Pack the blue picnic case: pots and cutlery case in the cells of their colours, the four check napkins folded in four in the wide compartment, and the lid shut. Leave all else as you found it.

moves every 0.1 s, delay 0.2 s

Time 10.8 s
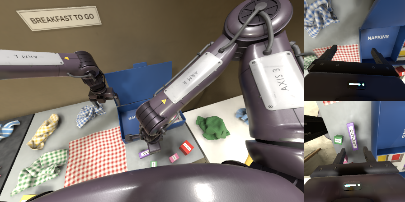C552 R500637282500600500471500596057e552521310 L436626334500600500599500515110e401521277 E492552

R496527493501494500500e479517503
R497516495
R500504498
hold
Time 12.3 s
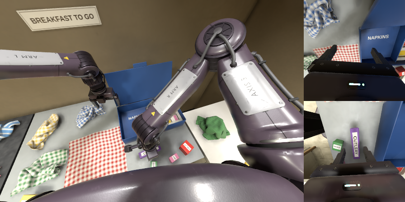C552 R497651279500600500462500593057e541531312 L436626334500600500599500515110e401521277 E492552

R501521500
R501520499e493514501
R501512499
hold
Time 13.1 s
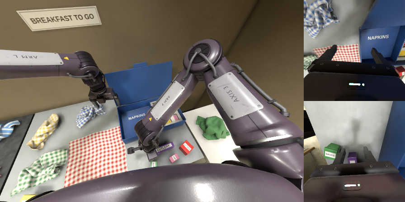C553 R497664280500600500462501593057e537541313 L436626334500600500599500515110e401521277 E492552

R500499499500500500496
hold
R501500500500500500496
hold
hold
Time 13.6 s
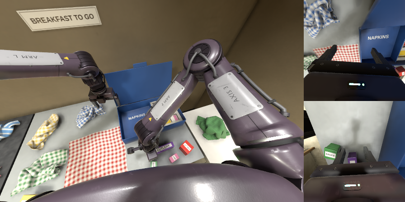C553 R497664280500600499462501593057e537541313 L436626334500600500599500515110e401521277 E492552

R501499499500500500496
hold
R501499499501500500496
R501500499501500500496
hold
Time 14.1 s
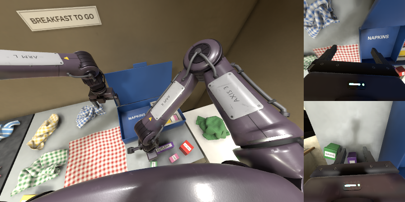C553 R497664280500600499462501593049e537541313 L436626334500600500599500515110e401521277 E492552

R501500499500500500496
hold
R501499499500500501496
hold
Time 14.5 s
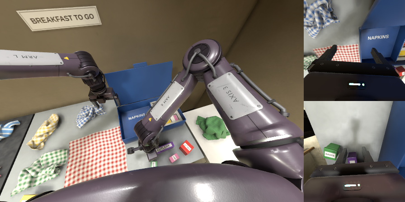C553 R497664280501600500462500593045e537541313 L436626334500600500599500515110e401521277 E492552

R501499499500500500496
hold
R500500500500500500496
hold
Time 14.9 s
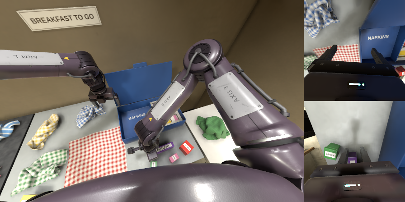C553 R497664280500600500462500593037e537541313 L436626334500600500599500515110e401521277 E492552

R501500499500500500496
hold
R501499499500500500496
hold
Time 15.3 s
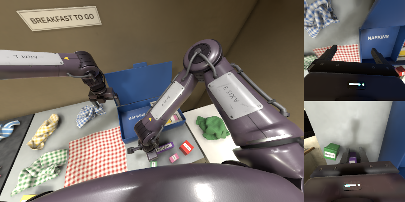C553 R497664280500600500462500593029e537541313 L436626334500600500599500515110e401521277 E492552

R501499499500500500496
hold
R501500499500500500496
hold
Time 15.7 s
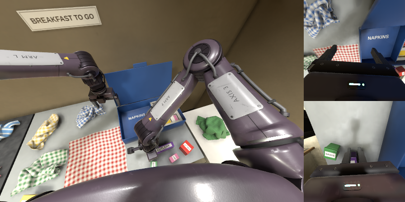C553 R497664280500600500462501593021e537541313 L436626334500600500599500515110e401521277 E492552

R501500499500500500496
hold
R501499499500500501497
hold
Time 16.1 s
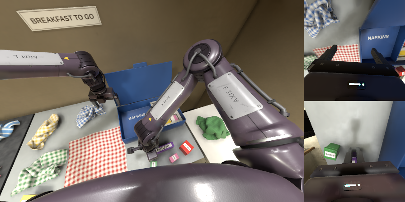C553 R497664280501600499462501593013e537541313 L436626334500600500599500515110e401521277 E492552

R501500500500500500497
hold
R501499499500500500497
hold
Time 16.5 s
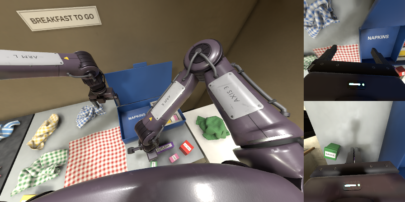C553 R497664280500600499462501593002e537541313 L436626334500600500599500515110e401521277 E492552

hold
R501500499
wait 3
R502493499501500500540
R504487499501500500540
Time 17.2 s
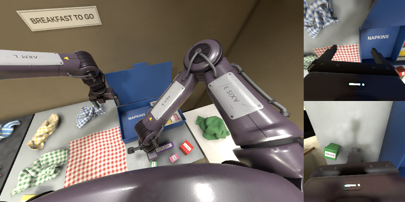C553 R497664280500600499462501593000e537541313 L436626334500600500599500515110e401521277 E492552

R506486500501500500540
R509488501500500500540
R515492502500500500540
R521495504500501500528
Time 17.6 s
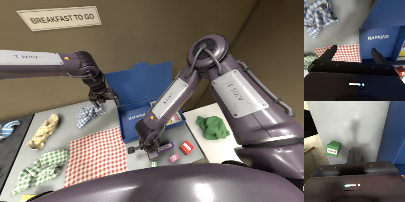C553 R499660280500600500462500593007e539538313 L436626334500600500599500515110e401521277 E492552

R525497505e528498503
R527499506e535504504
R526501506e537509503
R522503504e535513502
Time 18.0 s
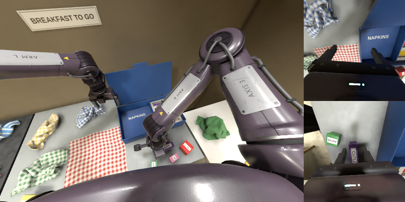C553 R507657282500600500463500593050e548535314 L436626334500600500599500515110e401521277 E492552

R515507502e526519501
R508511501e518523501
R504515500e514525501
R501515500e509524501
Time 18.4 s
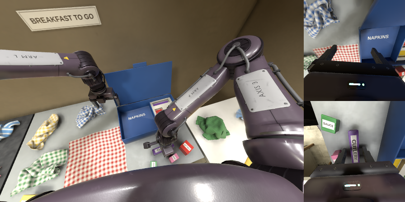C553 R516658284500600500463500593050e563540315 L436625334500600500599500515110e401521277 E492552

R500509500e505514500
hold
hold
hold
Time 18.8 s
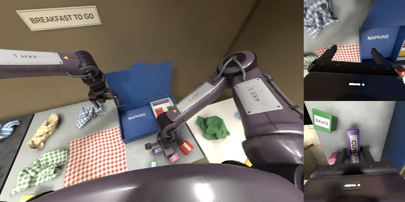C553 R517664285500600500463500593050e567550315 L436625334500600500599500515110e401520277 E492552

R500499499500500500475
hold
hold
R501500499
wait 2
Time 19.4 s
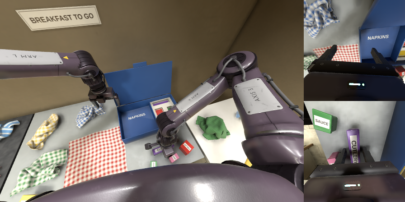C553 R517664285500600500463500593050e567549316 L436625334500600500599500515110e401520277 E492552

hold
hold
R500500499501500500494
hold
R501500499500500500500
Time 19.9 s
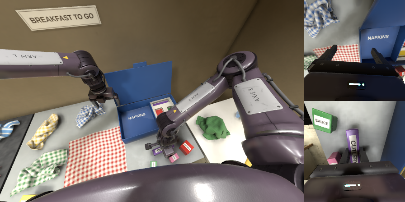C553 R517664285500600500463500593029e567549316 L436625334500600500599500515110e401520277 E492552

hold
hold
R500487499e511501498
R500473500e516495497
R501469501e513485496
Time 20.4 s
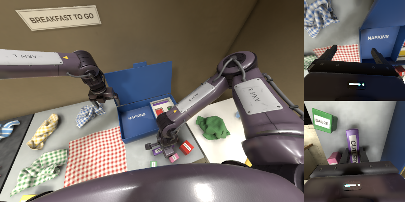C553 R517663285500600500463500593029e567549316 L436625334500600500599500515110e401520277 E492552

R501469504e512479496
R502468510501500501500e514476493
R502467516502501501500
R502470521503501501500
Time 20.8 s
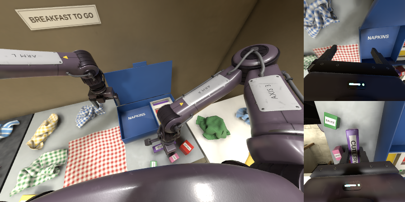C553 R517649287500600501463499593029e573544314 L436625334500600500599500515110e401521277 E492552

R502473527503501501500
R503481534503501501500
R503489539504501501500
R504495543504501501500e511497495
